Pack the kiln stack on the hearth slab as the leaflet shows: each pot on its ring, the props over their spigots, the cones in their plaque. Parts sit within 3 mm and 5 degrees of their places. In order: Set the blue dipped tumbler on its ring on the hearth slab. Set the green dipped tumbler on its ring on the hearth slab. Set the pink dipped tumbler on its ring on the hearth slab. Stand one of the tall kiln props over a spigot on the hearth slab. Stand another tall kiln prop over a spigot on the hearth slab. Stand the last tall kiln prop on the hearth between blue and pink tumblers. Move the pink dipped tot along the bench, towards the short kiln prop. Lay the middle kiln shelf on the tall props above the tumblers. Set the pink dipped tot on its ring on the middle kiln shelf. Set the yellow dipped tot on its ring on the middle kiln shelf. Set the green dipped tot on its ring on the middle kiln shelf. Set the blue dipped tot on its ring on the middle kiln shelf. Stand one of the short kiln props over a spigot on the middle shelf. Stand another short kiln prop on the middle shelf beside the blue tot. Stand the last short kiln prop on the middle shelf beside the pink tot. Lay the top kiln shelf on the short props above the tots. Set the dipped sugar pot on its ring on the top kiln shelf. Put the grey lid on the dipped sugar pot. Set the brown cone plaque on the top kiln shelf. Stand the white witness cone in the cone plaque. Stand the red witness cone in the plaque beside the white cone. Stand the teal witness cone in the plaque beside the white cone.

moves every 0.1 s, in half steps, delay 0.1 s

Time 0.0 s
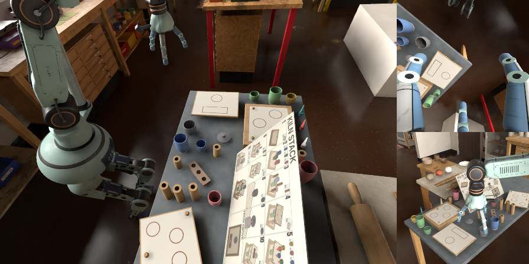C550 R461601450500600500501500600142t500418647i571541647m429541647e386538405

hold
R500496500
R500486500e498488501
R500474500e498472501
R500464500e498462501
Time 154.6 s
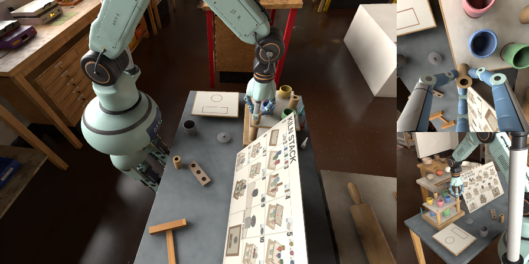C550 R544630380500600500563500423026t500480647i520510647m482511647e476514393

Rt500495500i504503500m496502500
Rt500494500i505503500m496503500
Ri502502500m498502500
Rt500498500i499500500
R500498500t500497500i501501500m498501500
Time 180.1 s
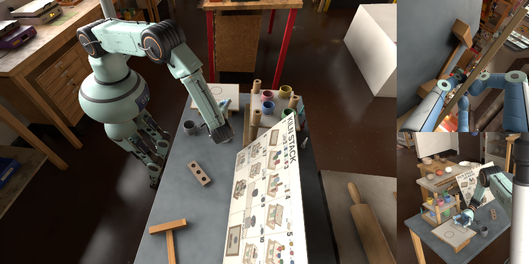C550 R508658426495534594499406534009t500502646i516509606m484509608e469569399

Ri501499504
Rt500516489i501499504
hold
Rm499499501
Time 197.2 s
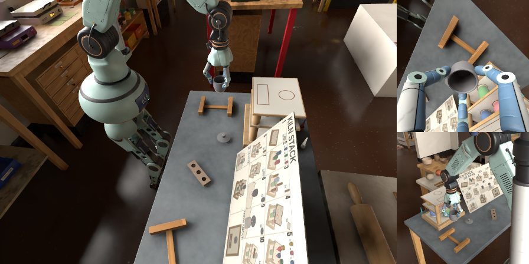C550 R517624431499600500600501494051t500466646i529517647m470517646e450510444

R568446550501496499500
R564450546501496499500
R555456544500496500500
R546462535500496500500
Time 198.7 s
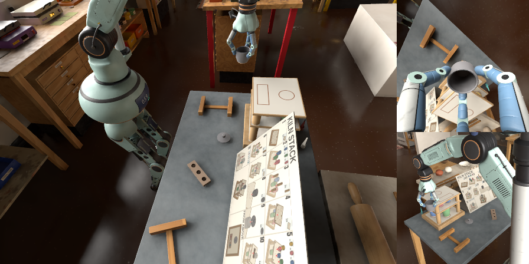C550 R539607448499600500600501500051t500466646i529517647m470517646e458515450

B511488500
B517482500
B523477500
B527473499
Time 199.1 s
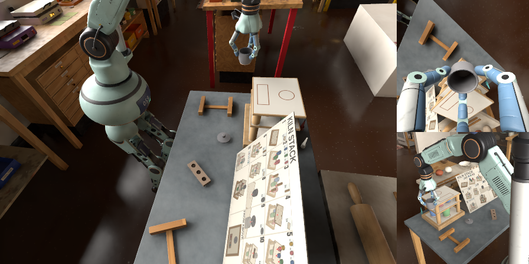C550 R543607442500600500600500500051t500466646i529517647m470517646e463515442

Ri487493496m511492496 B530469499
B533466500
B534466500
B535465500
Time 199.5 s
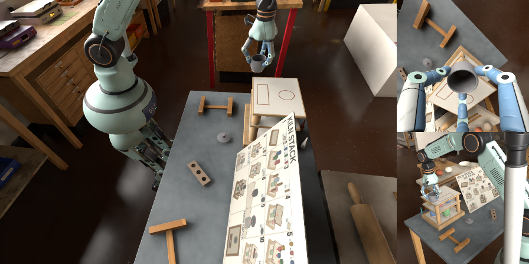C550 R554607425500600500600500500051t500466646i529517647m470516646e474515425

B534466499
B533467499
B529470500
B526473500
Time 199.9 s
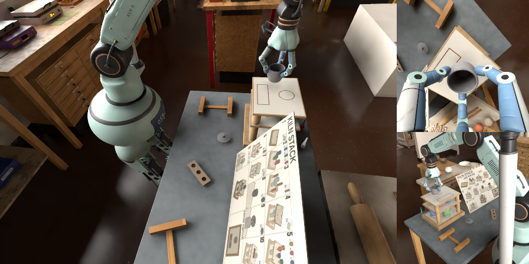C550 R566607407499600500600501499051t500466646i529517647m470516646e486515408

B521478500
B517483500
B511489500
B505495500
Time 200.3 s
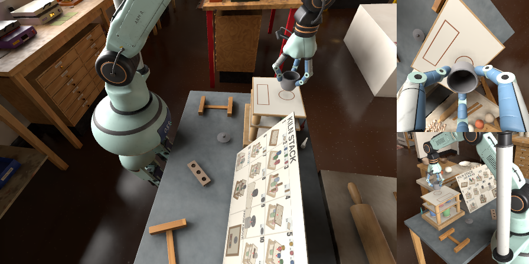C550 R573607397499600500600501499051t500466646i529517647m470516646e492515399

hold
hold
hold
hold
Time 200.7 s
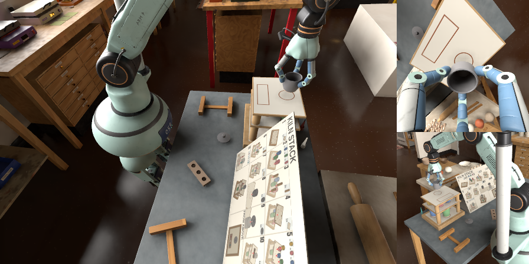C550 R573607397499600500600501499051t500466646i529517647m470516646e492515398

R503518500
R503532503
R503530503
R501518501500498500500
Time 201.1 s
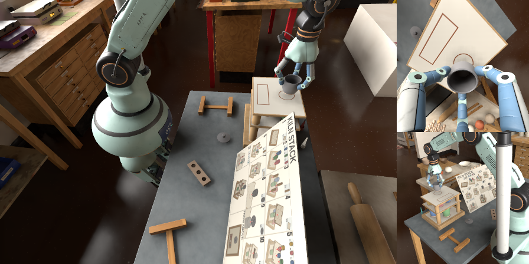C550 R574611397499600500600501499051t500466646i529517647m470516646e494517398

R500510500
R500504500500500500500
Ri488492496m512493496
hold
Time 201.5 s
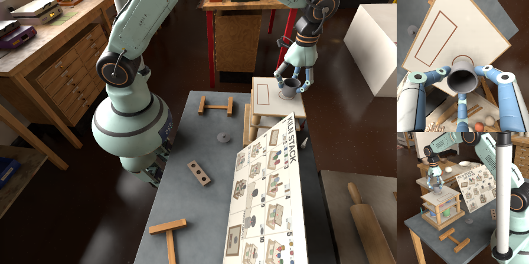C550 R574613397499600500600501500051t500466646i529517647m470516646e495518398

hold
R499500501
R496500504
R493502507
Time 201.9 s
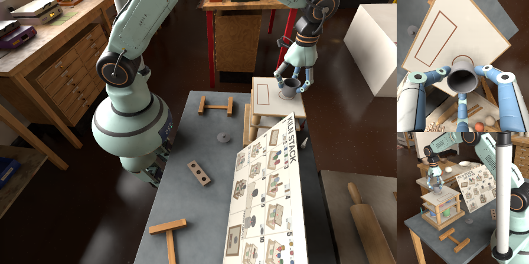C550 R574613397499600500600501500051t500466646i529516647m470516646e494517399

R496506504
R497510500
R499512499
R500510500
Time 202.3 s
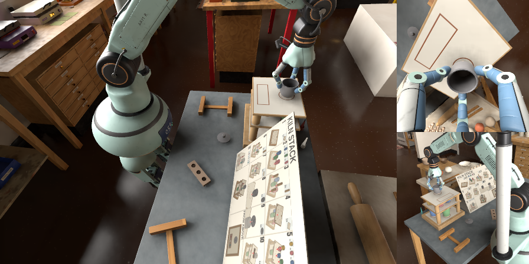C550 R573615398499600500600501500051t500466646i529516647m470516646e494518399

hold
R500500500
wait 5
Rt500508498i490494497m510494497
R499500501t500503499i496498499m504498499
Rt500499500i501500500m499500500
Rt500497500i503501500m497501500
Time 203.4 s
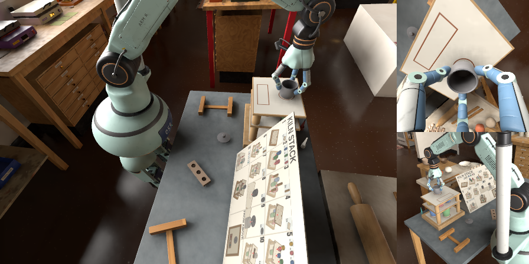C550 R573616398499600500600501500052t500466646i530517647m470517646e494518399

Rt500496500i504502500m496502500
hold
Rt500498500
Rt500499500i501501500
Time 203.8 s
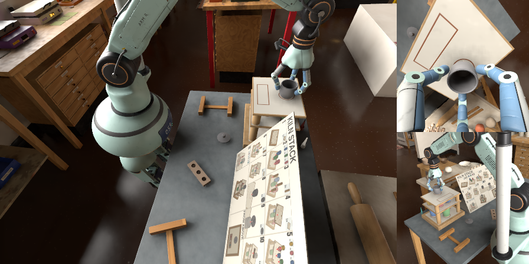C550 R573616398499600500600501500061t500461646i534519647m466519646e494518399

R501498501t500497500i503502500m498502500
R500482500t500497500
R497464500t500505500i495498500m504498500
R481450496t500512500i489494500m510494500
R462446494t500512500m510494500
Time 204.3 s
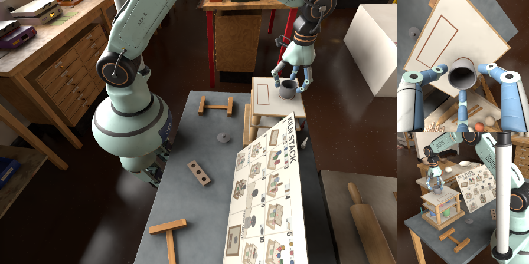C550 R572610398499600500600501500060t500462646i533519647m467519646e491514399

R430468489t500511500i490494500m510494500
R406500486t500502499i496498499m503499499
R398524483t500505498i492495497m507496497
R398536483t500501500i498499500m501500500
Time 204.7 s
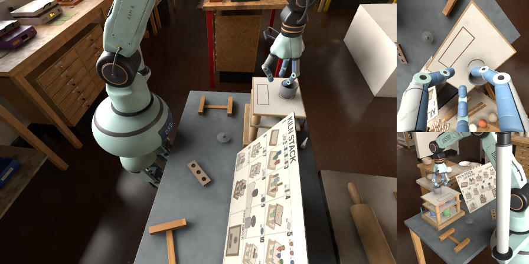C550 R556606395500600500600500500037t500473646i522513646m476513646e477504398

R402540485t500504500i495497499m505497499
R403544486t500506498i493496497m508496497
R406550486t500501501i501500501m501500501
R410560487500500500500t500500501i500500501m499500501
